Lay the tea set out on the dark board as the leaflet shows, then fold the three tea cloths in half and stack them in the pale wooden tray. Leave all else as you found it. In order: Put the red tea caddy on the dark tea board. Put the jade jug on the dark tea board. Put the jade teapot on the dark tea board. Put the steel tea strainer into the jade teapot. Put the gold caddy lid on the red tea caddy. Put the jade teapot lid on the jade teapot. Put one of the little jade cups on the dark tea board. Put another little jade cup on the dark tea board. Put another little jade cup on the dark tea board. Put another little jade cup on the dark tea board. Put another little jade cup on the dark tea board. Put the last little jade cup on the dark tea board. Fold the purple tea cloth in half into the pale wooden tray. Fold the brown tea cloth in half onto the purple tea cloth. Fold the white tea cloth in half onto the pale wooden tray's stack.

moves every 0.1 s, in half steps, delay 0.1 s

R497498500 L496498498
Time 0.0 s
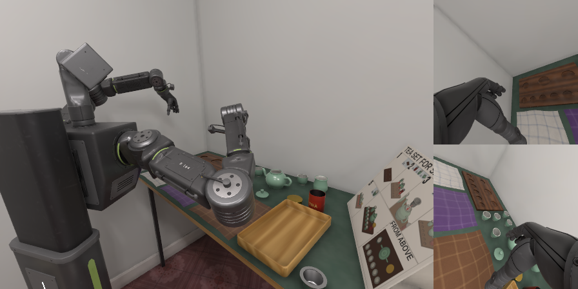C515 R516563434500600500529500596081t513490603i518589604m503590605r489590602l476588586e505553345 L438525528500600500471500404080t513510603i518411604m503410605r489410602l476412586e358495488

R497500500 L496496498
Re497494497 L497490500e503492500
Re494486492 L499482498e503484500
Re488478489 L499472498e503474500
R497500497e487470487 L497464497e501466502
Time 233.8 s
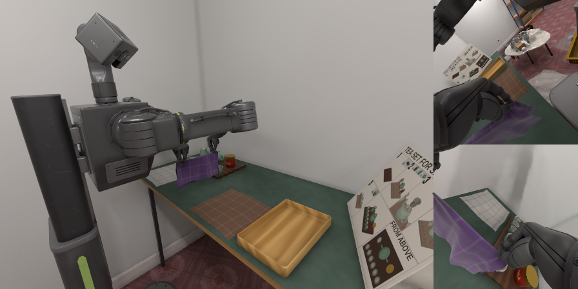C515 R491576500500600500434500575000t516535603i521543606m505538605r491536547l482535542e519521412 L453576467500600500434500575000t512456600i521452606m502454605r491464547l482465543e382514529

hold
hold
hold
B500499500
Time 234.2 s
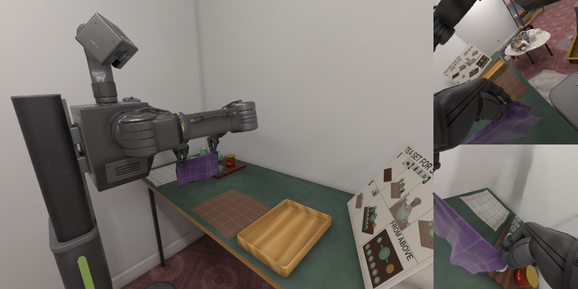C515 R491576500500600500434500575000t516535603i521543606m505538605r491536547l482535542e519521412 L453576467500600500434500575000t512456600i521452606m502454605r491464547l482465543e382514529

hold
hold
hold
hold
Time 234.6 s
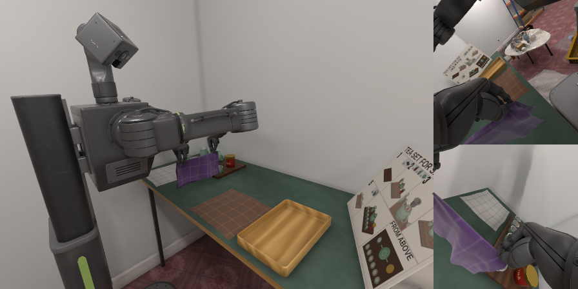C515 R491576500500600500434500575000t516535603i521543606m505538605r491536547l482535542e519521412 L454576467500600500434500575000t512456600i521452606m502454605r491464547l482465543e382514529

hold
hold
hold
hold
hold
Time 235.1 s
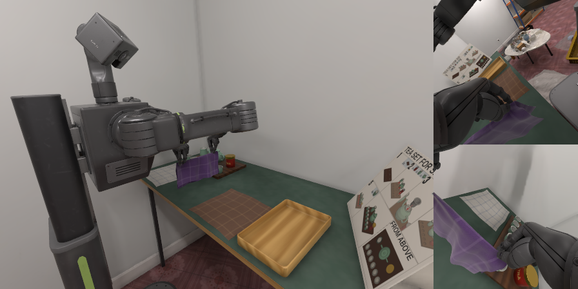C515 R491576500500600500434500575000t516535603i521543606m505538605r491536547l482535542e519521412 L454576467500600500434500575000t512456600i521452606m502454605r491464547l482465543e382514528

hold
hold
hold
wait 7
B501501498
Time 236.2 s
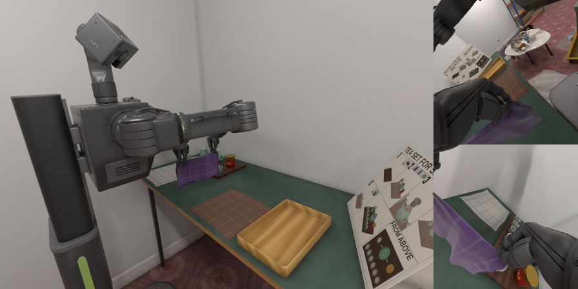C515 R491576500500600500434500575000t516535603i521543606m505538605r491536547l482535542e519521412 L454576467500600500434500575000t512456600i521452606m502454605r491464547l482465543e382514529

B502503491
B505506480
B509509468
B512512457
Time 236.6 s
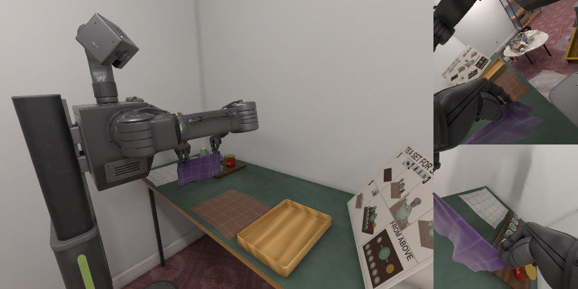C515 R495576499500600500437500577000t516535603i521543606m505538605r491536547l482535542e519521410 L456576467500600500437500578000t512456600i520452606m502454605r491464547l482465543e386515531

B515514448
B517517440
B519519433
B520520427
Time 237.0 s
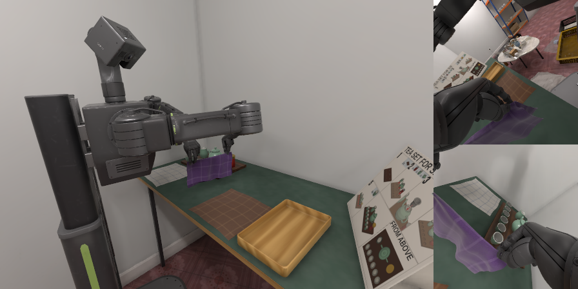C515 R514576491500600500453500588000t516535603i521543606m505538605r491536547l482535542e521521398 L470576467500600500453500588000t512456600i520452606m502454605r491464547l482465543e414515544

B521520424
B522521422
B522521422
B522521424
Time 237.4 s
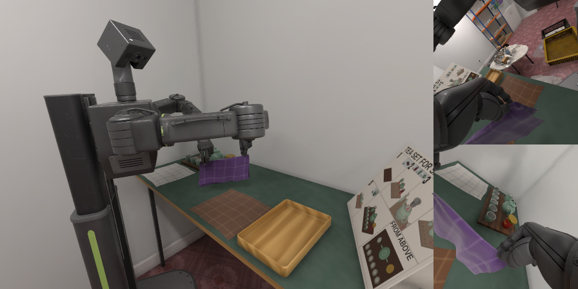C515 R532576478500600500472500596000t516535603i521543606m505537605r491536547l482535542e519521388 L483576464500600500472500596000t512456600i520452605m502454605r491464547l482465543e440514550

B521520427
B519518432
B517516439
B514515448
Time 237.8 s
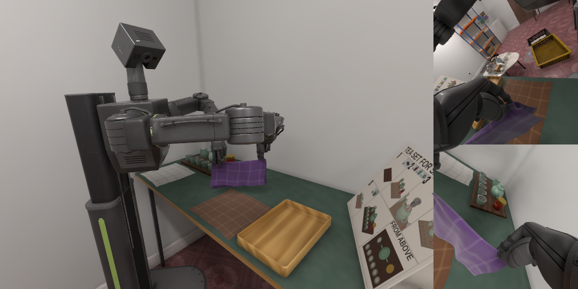C515 R547576462500600500493500600000t516535603i521543606m505537604r491536547l482535542e516521376 L497576458500600500493500600000t512456600i520452605m502454605r491464547l482465543e474514551

B512512457
B509509468
B506506479
B502503490
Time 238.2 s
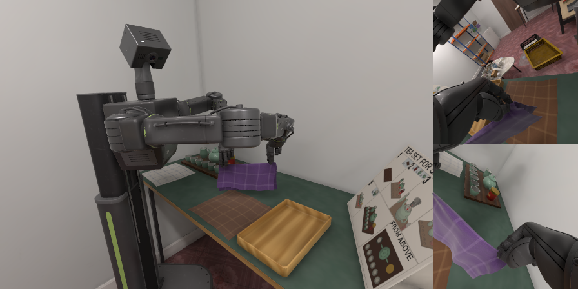C515 R554576451500600500505500600000t516535603i521543606m505537604r491536547l482535542e512521369 L504576454500600500505500600000t512456600i520452605m502454605r491464547l482465543e494514548

hold
hold
hold
hold
